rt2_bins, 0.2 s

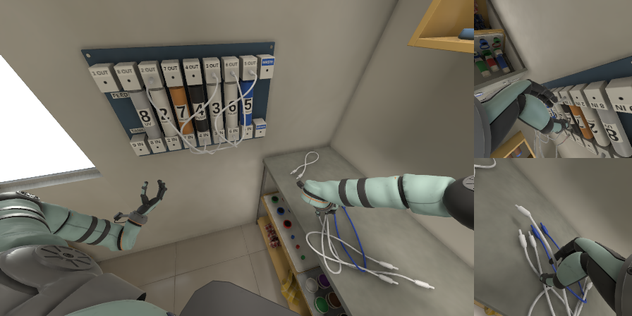R 500 -173 924, 1 0 -100, 49 -87 0, 13, tips 13 22 104, 13 59 105, 5 37 62. L 347 481 1018, 61 16 78, -76 41 51, 37, tips 13 -15 105, 18 -64 105, 3 -64 106. Base. Head 20 40. Camera 86 31 1503, 70 26 -66, 34 -94 -1

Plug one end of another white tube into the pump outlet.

0 143 116 139 130 123 121 212 128 125 128 127 126 128 128 128 128 128 128 128 128 128 128 138 128 128 128 128 128 128 128 128 128 128 128 128 128 128
